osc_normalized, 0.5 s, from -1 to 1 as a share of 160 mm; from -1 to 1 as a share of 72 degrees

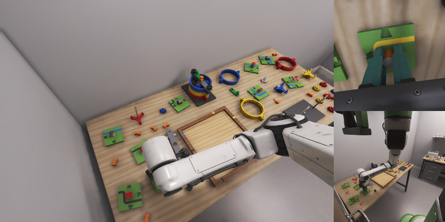R 634 58 22, 0 0 -100, -100 7 0, 17. Base. Head -41 54. Camera 498 147 658, 44 -38 -81, -65 -76 0

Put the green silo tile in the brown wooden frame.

[0.002, -0.060, 0.313, 0.003, -0.001, -0.070, 0.74, 0.000, 0.000, 0.000, 0.000, 0.000]
